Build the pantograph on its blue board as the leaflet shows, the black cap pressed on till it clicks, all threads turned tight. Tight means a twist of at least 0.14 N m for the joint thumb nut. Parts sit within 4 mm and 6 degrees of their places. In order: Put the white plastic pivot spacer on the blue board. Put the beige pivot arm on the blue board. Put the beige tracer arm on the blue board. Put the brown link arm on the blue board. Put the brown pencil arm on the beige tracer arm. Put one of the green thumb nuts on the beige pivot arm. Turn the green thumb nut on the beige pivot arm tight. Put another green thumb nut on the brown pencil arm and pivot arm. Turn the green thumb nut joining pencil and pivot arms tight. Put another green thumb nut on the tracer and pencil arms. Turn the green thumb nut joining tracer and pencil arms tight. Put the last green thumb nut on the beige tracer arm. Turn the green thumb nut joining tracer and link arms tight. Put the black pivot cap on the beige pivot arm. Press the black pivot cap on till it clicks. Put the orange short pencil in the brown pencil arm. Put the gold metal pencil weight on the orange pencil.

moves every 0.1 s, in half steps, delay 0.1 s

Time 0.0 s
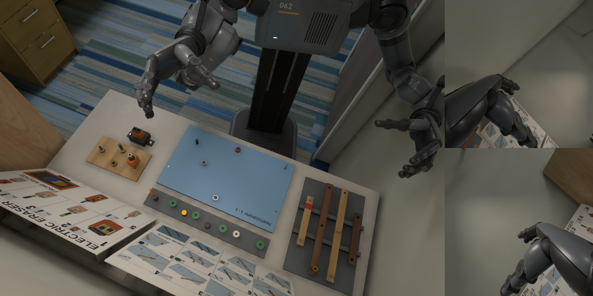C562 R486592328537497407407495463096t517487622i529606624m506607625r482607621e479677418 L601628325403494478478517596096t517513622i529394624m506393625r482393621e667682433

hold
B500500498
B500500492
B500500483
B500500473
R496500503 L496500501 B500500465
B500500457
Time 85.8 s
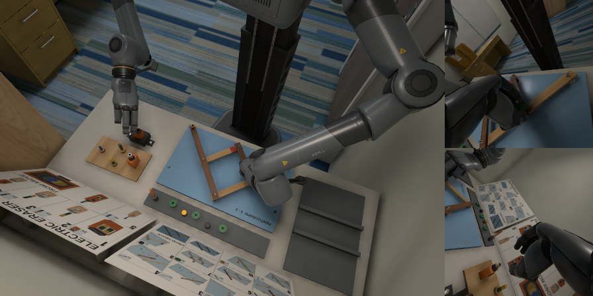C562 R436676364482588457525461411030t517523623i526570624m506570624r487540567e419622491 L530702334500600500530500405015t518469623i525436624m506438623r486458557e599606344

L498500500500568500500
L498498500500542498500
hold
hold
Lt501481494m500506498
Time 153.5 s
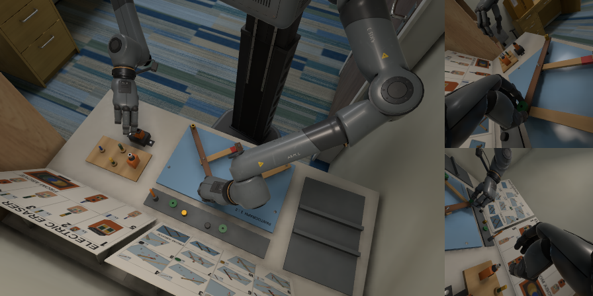C562 R436676364482588457525462411030t517523623i526570624m506570624r487540567e419622491 L500702319499600499589500454013t518468623i525433626m506443622r486458557e588607340

L509502515502582498500
R505496505 L517502515501568496500t504486495i499517495m500503499
L525502514501546494500t503491497i499513496m500501500
R511494502 L532502509501532494500t502513505i500501500m500493504r500502510
L536502506501522494500t501517506i500498500
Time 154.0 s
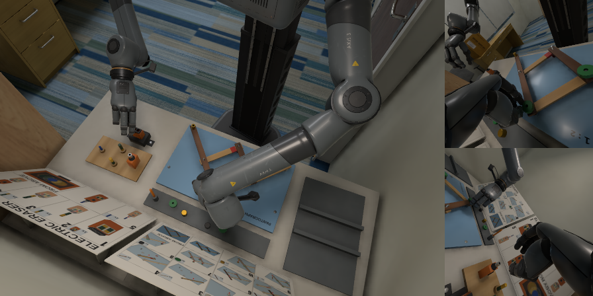C562 R434676364483588457525461411030t517523623i526570624m506570624r487540567e420622491 L496702320497600500547501412000t516456619i525440624m506446621r486458557e572612340

R512494500 Lt501518505
Lt500506502i500499500
R507494505 L509496505500500500500t500498499 B500500500
R507494507 L509496505t500495499
hold
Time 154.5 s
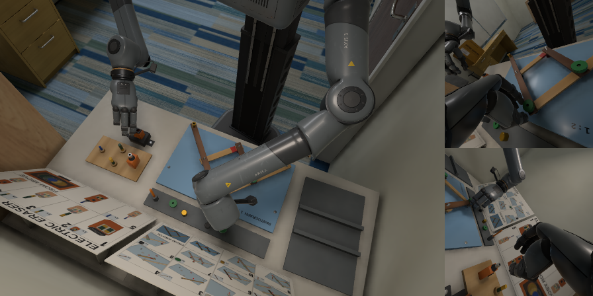C562 R435676363483588457525461411030t517523623i526570624m506570624r487540567e419622491 L496701320496600500540501408016t517472625i525439624m506439625r487460567e570613340

L509502503
R496502501
Lt500502500i500496501m500497500
L525508506501498494500t499508500i501489501m500492500
L540516509502496489500i501488500m500492500
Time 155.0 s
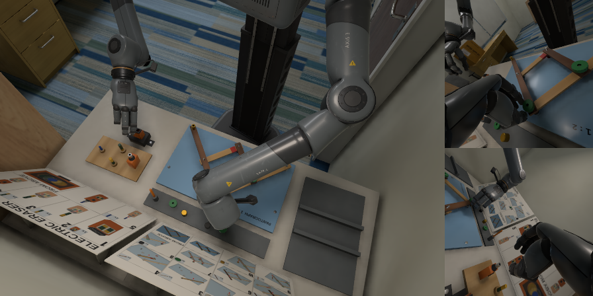C562 R435676364482588457525461411030t517523623i526570624m506570624r487540567e420622491 L496701320496600500540501408014t517469624i525439624m506438625r487460567e570613340

L542518511504494487500t500505500i501488500
R508496501 L543512513504488489500i501488501
L541504515503468493500i501488502
R514492502 L539500516501446494500i501488502e567486501
L537502516503420493500e584476504
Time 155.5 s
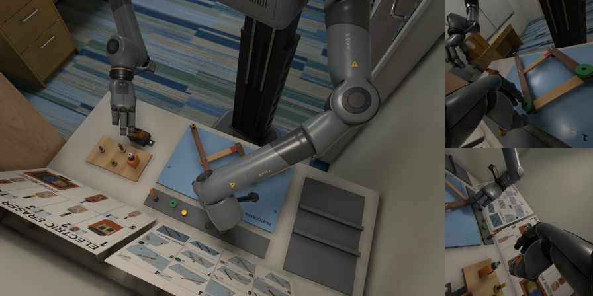C562 R434676364483589457524462411030t517523623i526570624m506570624r487540567e420622491 L497701319499600500553500415028t517476624i525432624m506430625r487460567e574612340

L530504519505404495500i501492501e587468507
R501496506 L505496505500412498500i500503500e559462502
R492502503 L492500501500434500500i499507500
R490504502 L490502500500446500500i499507499m500504499
L494500499500450500500
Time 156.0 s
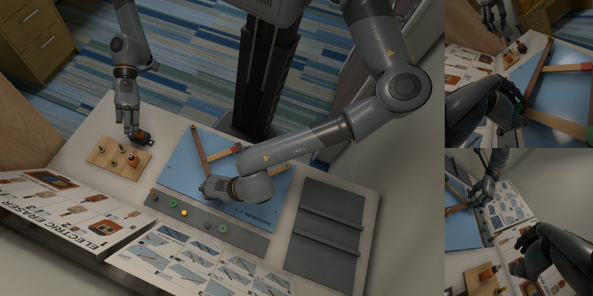C562 R436675364482588456525461411030t517523623i526570624m506570624r487540567e419622491 L503701321501600501596499474032t517476624i526426625m506429625r487460567e592604341

L499498504500450502500i500502500m500501500e534516519
L501498506500448502500e547554539
L503498504498444502500m500499500
R502500500 L500498500498444502500
L498500500498436500500
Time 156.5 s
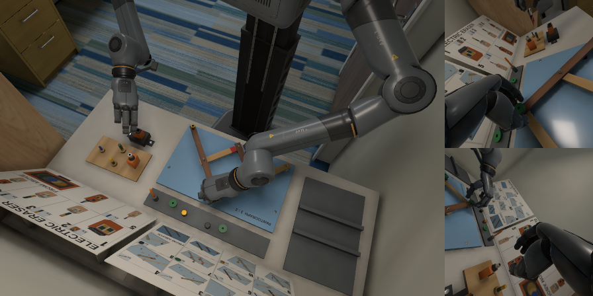C562 R436675365482588457525461411030t517523623i526570624m506570624r487540567e420622491 L502701321501600502598499522029t517476624i526430625m506431625r487460567e601611347

R500500498 L498502498498414500500
R500500498 L502500498496392501500
L502498498496384501500e465598569
L500498498496382501500
L500502498498382498500
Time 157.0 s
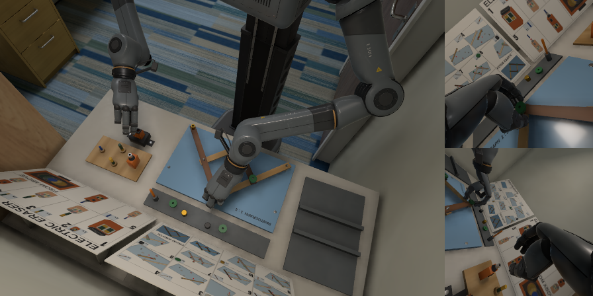C562 R436675364482588457525461411030t517523623i526570624m506570624r487540567e420622491 L502702321499600502550498587029t517476624i526430625m506430625r487460567e601635364

L500506500498382498500e398564542
R500500500 L500506498498384498500
L500508500498398498500
L500508502499440496500
hold
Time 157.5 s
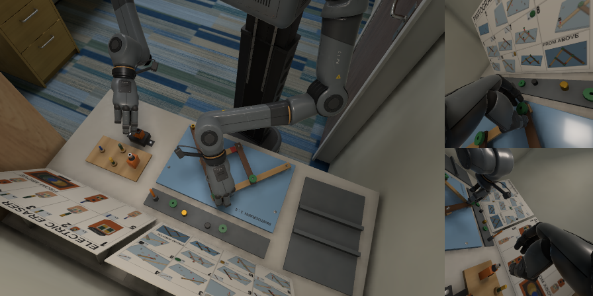C562 R436675364482588457525461411030t517523623i526570624m506570624r487540567e420622491 L503703321498600500450498587029t515476624i526430625m506430625r487460567e576651375

L502508500498496498500
L502508500t503501500
hold
L500508498500500498500t502496500i500505500m500504500
L500508498500502498500t501496500i499506500m500505500
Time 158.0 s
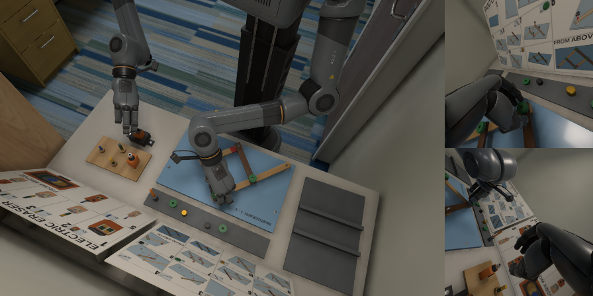C562 R436675364482588457525461411030t517523623i526570624m506570624r487540567e420622491 L503703321498600500443499582029t516476623i526430625m506430625r487460567e573651376

L500508498500504498500i499506499m500505500
L502508498500504500500t501496500i500502499m500505500
L502508498500504500500t501495500
L502508500500504498500i500501500
L502508500498510498500t501494500i500500501
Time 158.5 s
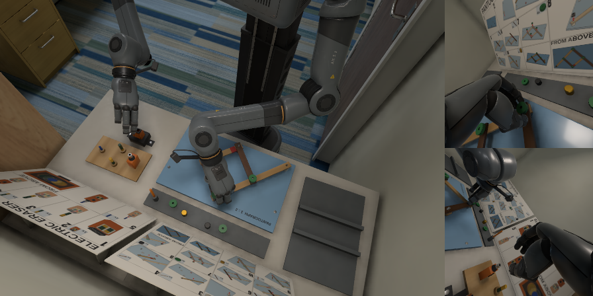C562 R436675364482588457525461411030t517523623i526570624m506570624r487540567e420622491 L502702321498600501446499584022t515475624i525435625m506438625r487460567e573651376

L502508500498522498500t502495499i500502499m500501499
L502508500500538498500t502489497i500506498m500505498r500500498e542488487
L504508497500556500500t502481494i499510497m500508497r500500497e559480480
L504508497500568500500t502478493i499512497m500510496r500500497e571474478
L502506500500574500500t501480493r500500497e573468477
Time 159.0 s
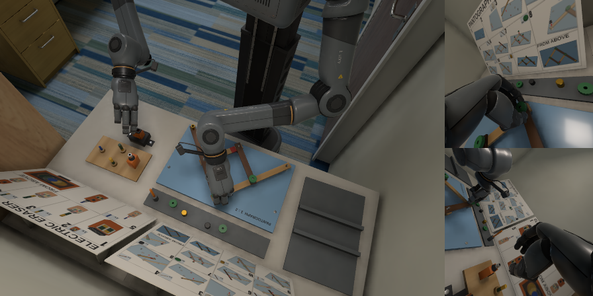C562 R436675364482588457525461411030t517523623i526570624m506570624r487540567e420622491 L502703321499600500471499596015t518469623i525435624m506440624r487459565e582649373

L502506500500576500500t501480493i499512496r500500497
L502506500500578500500r500500497
L500506502500578500500i499513496m500509496r500500497
L500506502500576500500e547444464
L500506502502576500500r500499497
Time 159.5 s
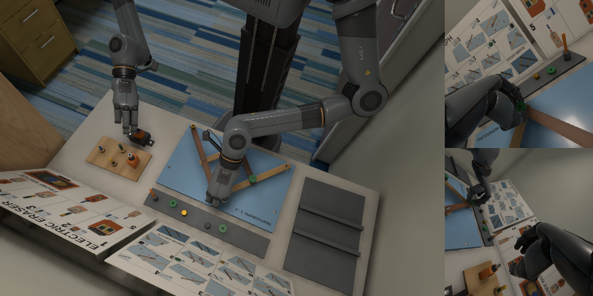C562 R436675364482588457525461411030t517523623i526570624m506570624r487540567e420622491 L502703320500600501539499592014t518468623i525435624m506441623r487459560e599638366

L502506502502576502500
L502506502502570502500
L503506504502552500500t500481494m500508497r500499499
L503506504502534500500
L503506504502526500500
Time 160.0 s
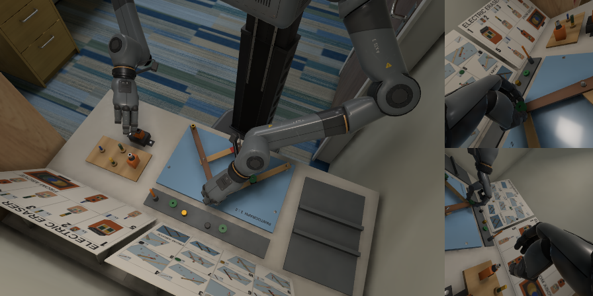C562 R436675364482588457525461411030t517523623i526570624m506570624r487540567e420622491 L502702320500600501586499551014t517468623i525435624m506441623r487458557e604623355

L500500500500498500500
hold
L500500502t502481494i499511497
hold
hold
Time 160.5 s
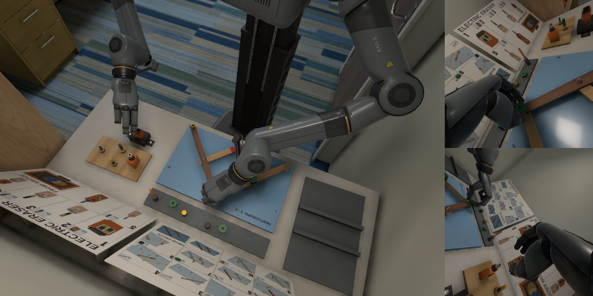C562 R436675364482588457525461411030t517523623i526570624m506570624r487540567e420622491 L502702320500600501588500547014t516469623i525435624m506440624r486458557e604621354

L498502502498512500500t503482494i499510497
L496502503498524500500t503484495i499509497m500507497
L496502503500538500500t503485495
L497502505500548500500t502486496i499508498m500506498
L499502504502550500500
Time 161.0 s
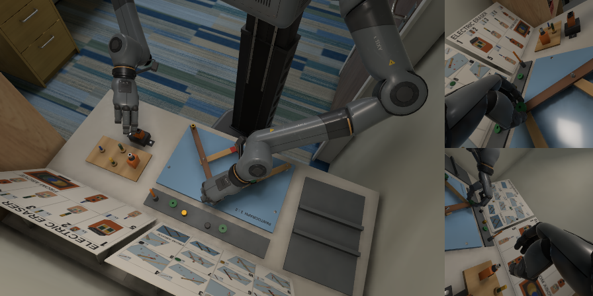C562 R436675364482588457525461411030t517523623i526570624m506570624r487540567e420622491 L501702320500600500595500532015t516469623i525435624m506441624r486458557e602616350

L501502504502550500500t502484495i499509497m500507497
L500502502500550498500
L500502502500550498500e462476478
L500502502502552500500e475518496
L501502504502556500500t502481494i499510497m500507497
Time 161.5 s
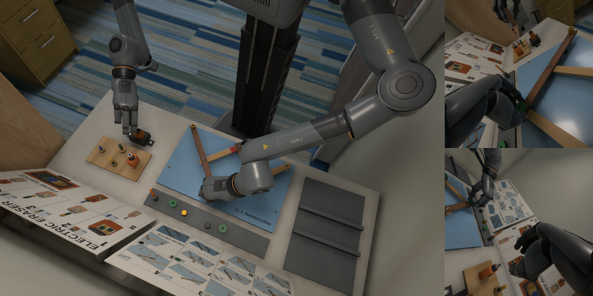C562 R436676364482588457525461411030t517523623i526570624m506570624r487540567e420622491 L501702320501600499599499485015t517469623i525435624m506441623r486458557e592602340

L501502506502566500500i499512496m500507497
L502502510504574499500i499514496
L504502513504578497500i499514496
L509502517502572498500t502486495i499513497
L515502518502554498500t502487496i499513497m500501501
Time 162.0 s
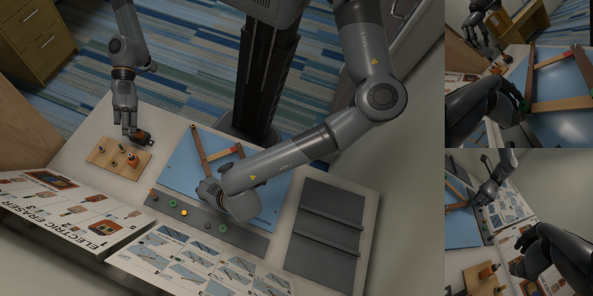C562 R435676363482589457525462411030t517523623i526570624m506570624r487540567e420622491 L499702318498600499573501432009t516465622i525432625m506448621r486458557e581610340

R509494505 L525502516501536496500t502507503i500504500m500490504r500502510
L529502513501522494500t503509503i500503500
Lt503509503i500503500
L509496503500496502500 B500500500
Lt499500500
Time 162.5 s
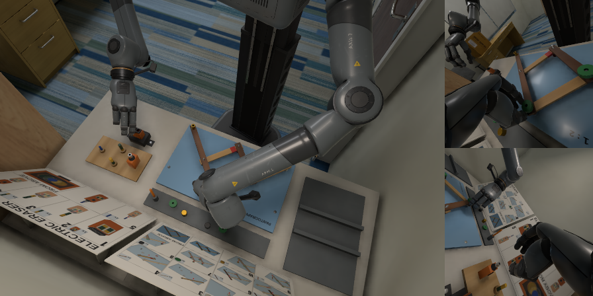C562 R435676364482589457524462411030t517523623i526570624m506570624r487540567e420622491 L497702319497600499551501414014t518469624i525438625m506439624r487460566e573612340

Lt499498499i500501499
Lt499497499
R496500501 L509504503
L515504504501500494500t500504500i500496499m500495500
R503498504 L530506507502498487500t500508500i501491500m500492500
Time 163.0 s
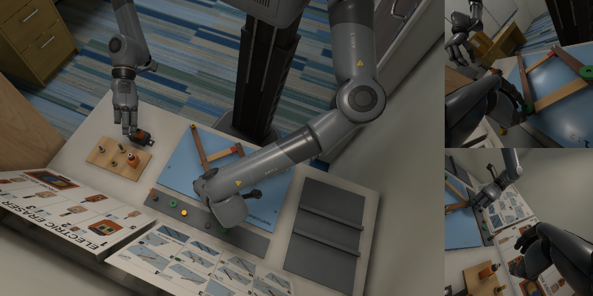C562 R435676364482588457525461411030t517523623i526570624m506570624r487540567e420622491 L497701320495600499553502415014t517469624i525439624m506438624r487460567e574612340

R505498503 L538510510502494486500i501490500
L537510512502490489500t500504500i501491500
R509494503 L535504514503480493500i501492501
R513494502 L533498515503458495500i501493501
L531498513503436495500e565478503
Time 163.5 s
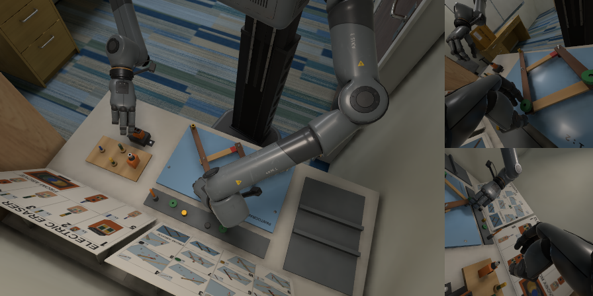C562 R434676364482589457524462411030t517523623i526570624m506570624r487540567e420622492 L498702319500600499562500421029t517476624i526431623m506430624r487460567e577611340

L524504512503416495500e570466504
L516506509501414496500i500502500e560466506
R499498504 L505506505502426498500i500505500
L498504500500438500500i499506500e532492509
R496502501 L496504499500446500500i499505500m500501500e534518519
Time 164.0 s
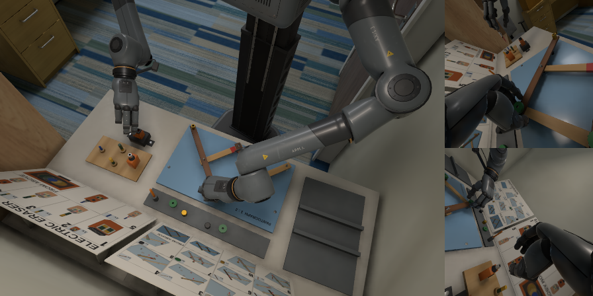C562 R436675364482588457525461411030t517523623i526570624m506570624r487540567e420622491 L503702321502600502598498480033t517477624i526425625m506429625r487460567e593604341

L496502503500464502500i500504500
Li500503500
L498498500498496502500
L498498500
hold
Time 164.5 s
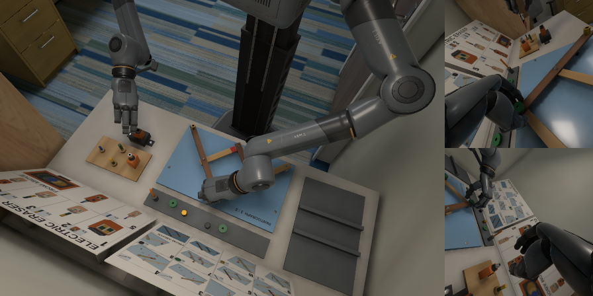C562 R436675364482588457525461411030t517523623i526570624m506570624r487540567e420622491 L502703321501600502600499507029t517477624i526431625m506430625r487460567e597608344

R502500498 L502498498t500498500i500502500m500502500
L502498498498502502500t500495500i500505500m500505500
L500496498496502503500t500495500m500505500
L498496500496502501500t500495500i500505500m500505500
L498498500498504500500t500495500i500500499m500505500
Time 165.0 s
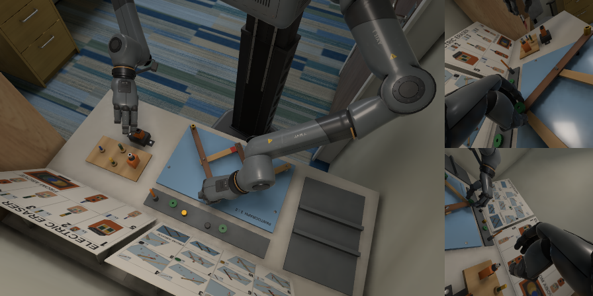C562 R436676364482588457525461411030t517523623i526570624m506570624r487540567e420622491 L501702320500600501600500506021t517473624i525435625m506434625r487460567e598608344

Lt500497499i500502499m500501499
L500500500500504500500t502485495i499507498m500506497r500500498
L500500500500504500500t503475490i499513496m500511494r500500497
L500498498500504500500t503471488i499516495m500514494r500500497
L500498498500510500500r500500497
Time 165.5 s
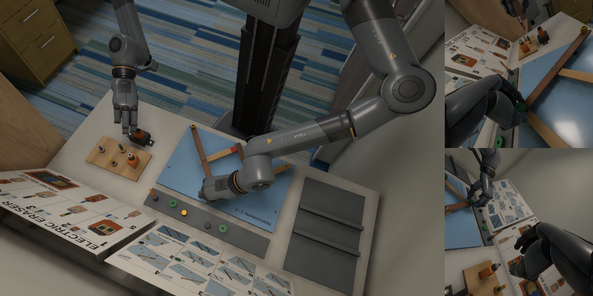C562 R436676364482588457525461411030t517523623i526570624m506570624r487540567e420622491 L501702320500600500600500503016t517469623i525437624m506437624r487460565e597607344

L500500500500518500500t502473489m500514494r500500497
L500500500500526500500r500500497
L502500500500532498500m500513494r500500497
L502500502500536498500t500474490m500512495e478498492
L500500502500536500500t500476490m500510495r500499497
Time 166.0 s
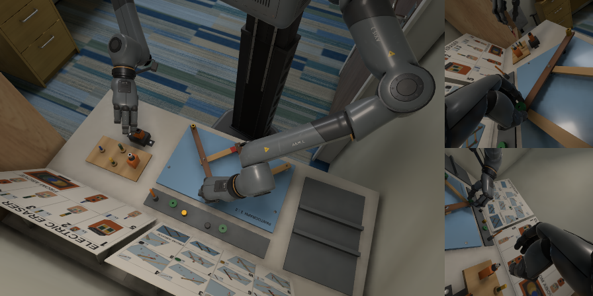C562 R435676364482588457525461411030t517523623i526570624m506570624r487540567e420622491 L501702320500600500599500485015t518468623i525435625m506438624r487459560e594604341

L501500504502536500500t502478492i499515495m500507497
L503500506502536498500t502480493i499515495m500505498
L503502508502538498500i499515495m500503499r500499499
L504502511502538498500t500482494m500501500
L504502513502538498500t501482494m500502499r500499499
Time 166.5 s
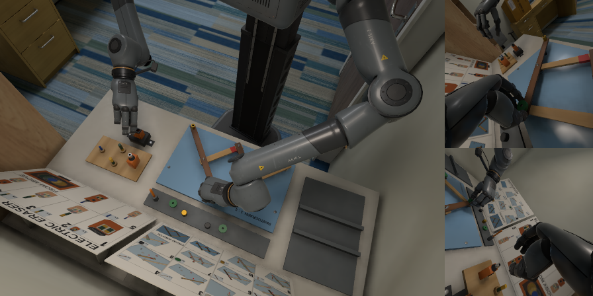C562 R435676364482588457525462411030t517523623i526570624m506570624r487540567e420622491 L501702319499600500589501455012t519467623i525432626m506444622r487458557e588607341

L507502515502538498500t503485494i499515495m500501499
L511502516502538498500t504487495i499514496e471506495
L513502516501538496500t503488496m500499500
L517502517501538496500t503486495i499515496m500499500
L521502517501540496500m500501500
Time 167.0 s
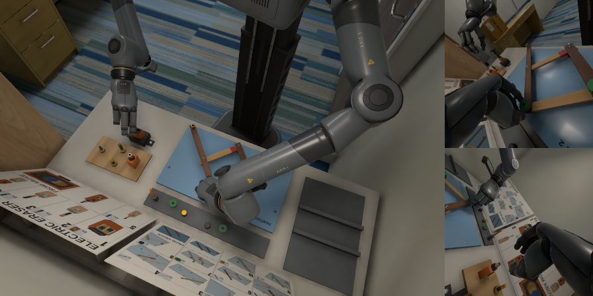C562 R435676364482588457524462411030t517523623i526570624m506570624r487540567e420622491 L499702318497600499570501429008t516464622i525433625m506445621r486457556e580610340

R507494505 L525502516503540493500t503488496i499515496m500503500
L529502513503538493500t503491497i499514496m500502500
R511494504 L533502513501528494500t503493498i499512496
Lt502513505i500501500m500493504r500502508
R513494502 Lt501514505m500494503
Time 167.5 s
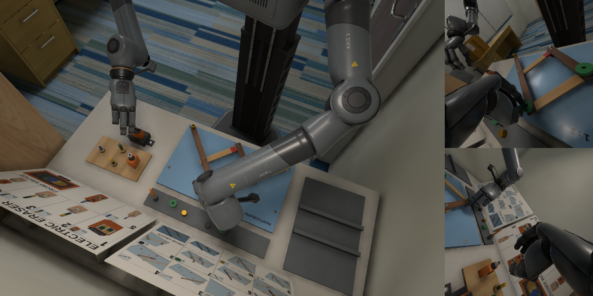C562 R434676364482589457524461411030t517523623i526570624m506570624r487540567e420622491 L496702319496600500546501411000t516455619i525439625m506446621r486457556e572612339

Lt501515504
Lt501511502r500500505
Lt500503500
Lt500498500i500501499
L507496503500500500500t500496499 B500500500
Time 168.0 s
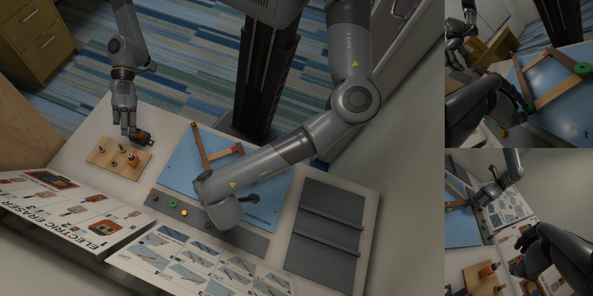C562 R435676364482588457524462411030t517523623i526570624m506570624r487540567e420622491 L497701319496600499545501411015t517471624i525439625m506440624r487459566e572612339

hold
hold
Lt500499500
R494502501 L498504500
L500506502t501505500i500496500m500494500
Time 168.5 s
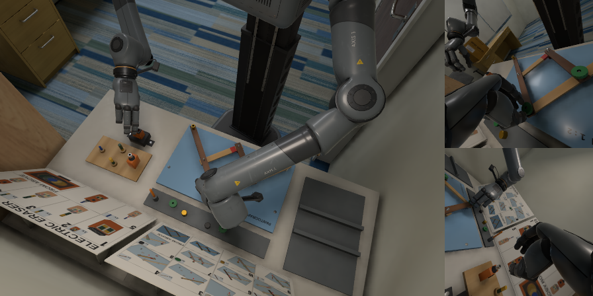C562 R437675364482588457525461411030t517523623i526570624m506570624r487540567e420622491 L498700320495600499546502411013t516468623i525438625m506440624r487459567e573612340

L513514506501498494500t501509500i501491500m500491500
L521516506501494492500t501510500i501490500
L513508504501490494500t501507500i500495500
L506502501500480498500t500502500
L502500500500458500500t500498500
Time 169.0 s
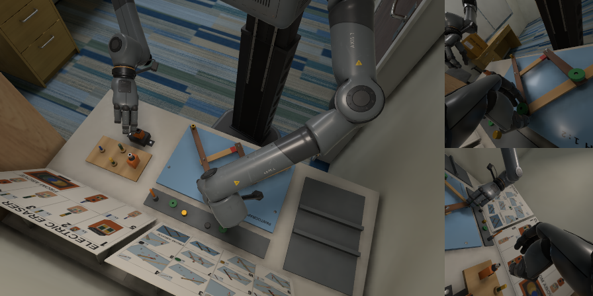C562 R436675364482588457524461411030t517523623i526570624m506570624r487540567e420622491 L500702321500600500549500413030t517478624i526431624m506431624r487459567e573612340

L500500500500434500500i500498501e561482502
R504500497 L502504498498412500500
L502506500498416500500
L502506500500452502500
hold
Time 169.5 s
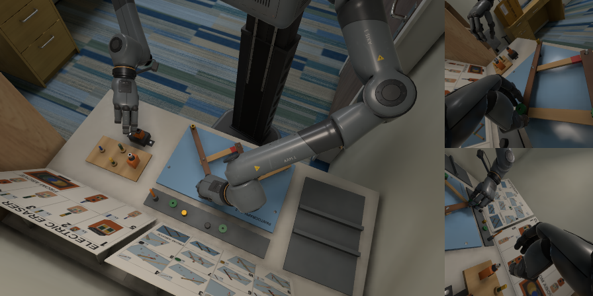C562 R436675364482588457524461411030t517523623i526570624m506570624r487540567e420622491 L500702321501600500590499456029t517476624i526431624m506431624r487459567e588608340

Li500497501
L498506498
Lt500496500i500502501m500504500
L500506498498502500500t500495500i500504500m500505500
L500506498498504500500t500495500i500505500m500505500
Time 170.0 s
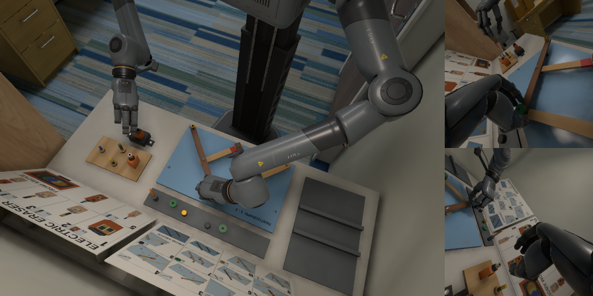C562 R436676364482588457524461411030t517523623i526570624m506570624r487540567e420622491 L500702321500600501592500461027t517475624i525433625m506432624r487459567e589607341

L500506498500504498500t499500500i499506500m500505500
L500506498500504498500t500498500i500501500m500501500
L502508498498504498500t500488497i500504498m500503498r500500498
L502508498498504498500t502477493i499509496m500507496r500500497
L500506500500506500500t503468488i499515495m500512494r500500497
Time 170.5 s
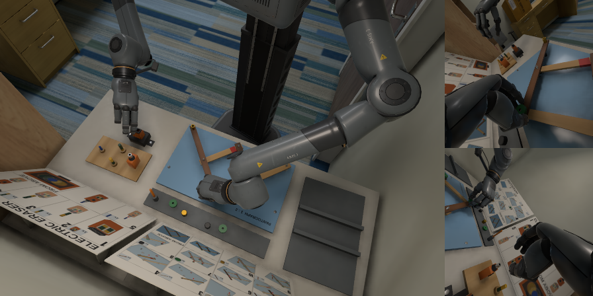C562 R436676364482588457524461411030t517523623i526570624m506570624r487540567e420623491 L500702321500600500591500458021t517474624i525435625m506438624r487459567e589608341

L498504500500508500500r500500497
L498504500500514500500m500511496r500500497
R498500500 L498504500498522500500r500500497
L498504500498528500500r500500497
L498504500500532498500e469506495
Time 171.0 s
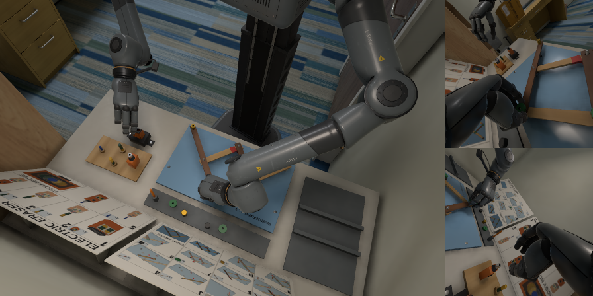C562 R436675364482588457524461411030t517523623i526570624m506570624r487540567e420622491 L501702320500600500586500449014t518470623i525438624m506440623r487459562e587609341

L498504500500534498500t501473489r500499497
L498504500500528500500
L498504502500516500500t498474490m500508496r500499498
hold
hold
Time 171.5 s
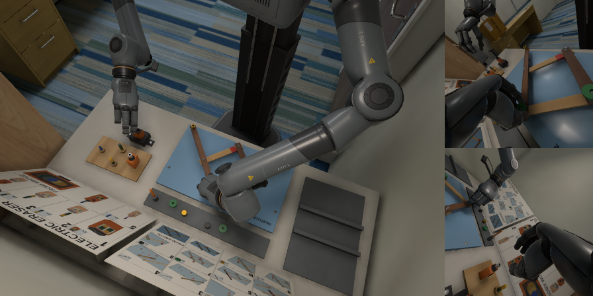C562 R436675364482588457524461411030t517523623i526570624m506570624r487540567e420622491 L500702320500600500572501430014t521470623i525438624m506441623r487458558e581610340

L498504500500490498500t497479493i499510497m500506497r500499499
L498502500500480498500t499491498i500504499m500503499
L498502500500482500500t501500500i500499500m500501500r500500501
L498502500500488500500t501501500m500499500r500501501
L500500500t501501500i500498500m500498500
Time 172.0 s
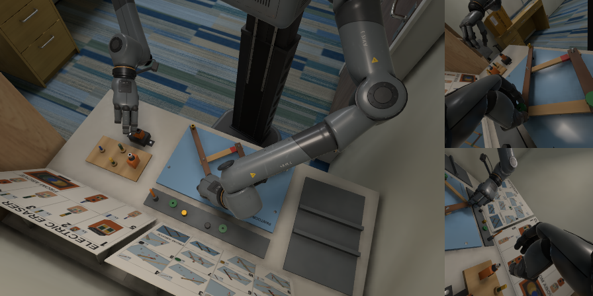C562 R436675364482588457524461411030t517523623i526570624m506570624r487540567e420622491 L500702320500600501578500438016t520472624i525437624m506441623r486457557e583610340

L500496500t500501499i500497500m500497500
L500484500t500503499i500495500m500495500
L496472501498496500500t498504500i501494501m500492501r500501504
L482472499498482500500t497502501i500497501m500494501r500502506
L465480496500464500500r500501506e501480494
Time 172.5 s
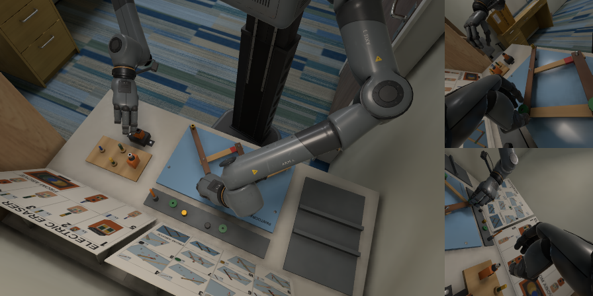C562 R436676364482588457524461411030t517523623i526570624m506570624r487540567e420622491 L500699320501600500581500441026t520475623i525432624m506434623r487459559e585608340

L448490493500446500500r500500505
L437496488498434500500t499500500r500500503
L436500491498434500500r500500502
L437498497500438502500e489530508
L435500499500436502500e494574525
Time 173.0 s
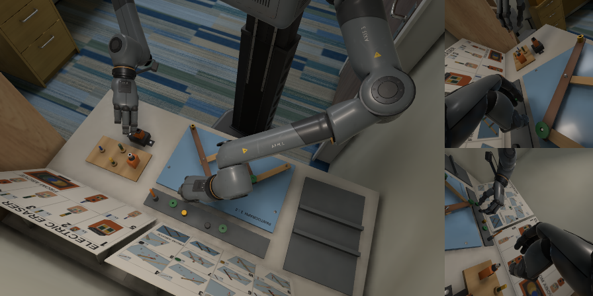C562 R436676364482588457524461411030t517523623i526570624m506570624r487540567e420622491 L486696318502600500599498486028t517476624i526431625m506431624r487460566e583604338

L436502495498432502500e486592535
L439504490496434503500
L446512491496442501500m500499501
L462524494496458501500
L481532497498480500500
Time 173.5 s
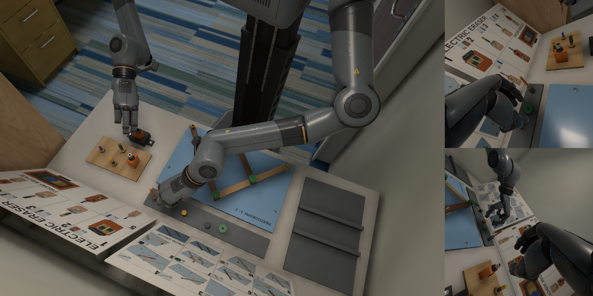C562 R436675364482588457524461411030t517523623i526570624m506570624r487540567e420622491 L470697317500600502590499543029t517476624i526431625m506431624r487460566e576624346

L498528498
L502514498498498500500
hold
hold
L500504500
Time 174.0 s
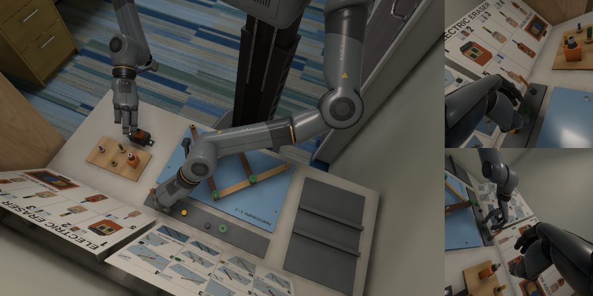C562 R436675364482588457524461411030t517523623i526570624m506570624r487540567e420622491 L468702316500600501586500551029t517476624i526431625m506430625r487460566e573629349

L498518498
L497532494
L497538496
L500534498
L500520500
